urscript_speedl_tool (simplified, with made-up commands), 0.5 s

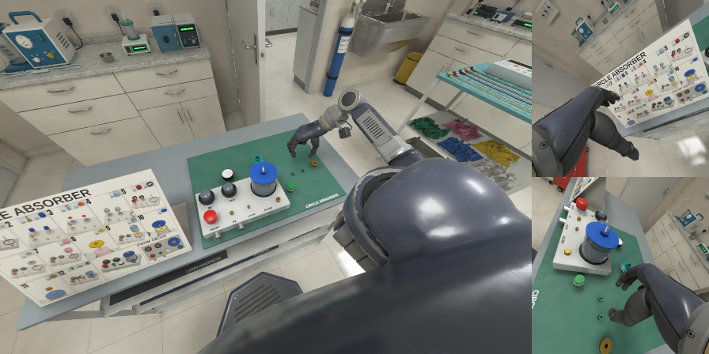R 139 496 469, -1 100 -6, -99 -1 11, 45, tips 15 17 124, 24 76 125, 6 77 125, -10 40 66, -21 39 59. L -464 320 -11, 0 100 0, 50 0 -86, 96, tips 15 12 123, 21 -106 124, 4 -106 125, -13 -107 122, -28 -104 102. Base. Head -30 54. Camera 629, 0 81 59, 100 0 0

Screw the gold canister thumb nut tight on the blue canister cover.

right: speedl(in_tool([-0.099, -0.125, 0.112, 0.01, -0.07, -0.18]), a=5)
right: rq_move(137)
right: set_thumb([0.000, -0.002, 0.000])
right: set_index([0.000, 0.001, 0.000])
right: set_middle([0.000, -0.003, 0.000])
right: set_ring([0.000, 0.003, 0.000])
right: set_little([0.000, 0.000, 0.000])
left: speedl(in_tool([0.001, 0.000, 0.000, 0.00, 0.00, 0.00]), a=5)
left: rq_move(0)
left: set_thumb([0.000, 0.000, 0.000])
left: set_index([0.000, 0.000, 0.000])
left: set_middle([0.000, 0.000, 0.000])
left: set_ring([0.000, 0.000, 0.000])
left: set_little([0.000, 0.000, 0.000])
set_base([0.000, 0.000, 0.000])
set_head([0.00, 0.00])
